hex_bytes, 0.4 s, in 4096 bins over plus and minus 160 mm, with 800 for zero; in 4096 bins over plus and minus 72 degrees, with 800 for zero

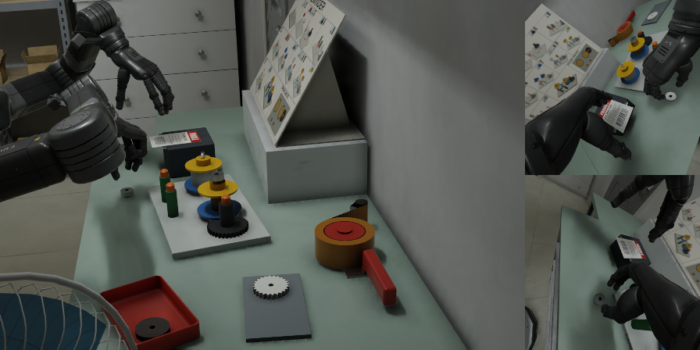R -330 611 1475, 0 100 0, 48 0 88, 37, tips 15 21 124, 24 72 125, 6 73 125, -10 40 66, -21 39 60. L -304 518 1618, -1 100 0, -91 0 41, 96, tips 15 12 123, 21 -106 124, 4 -106 125, -12 -107 122, -28 -105 102. Base. Camera 1537, -2 40 92, 100 4 0

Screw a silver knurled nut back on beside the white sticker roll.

8058048E78008008009DC800800800800800800800800800800800800800800800800800800800800800000800800800800800800800800800800800800800800800800800800
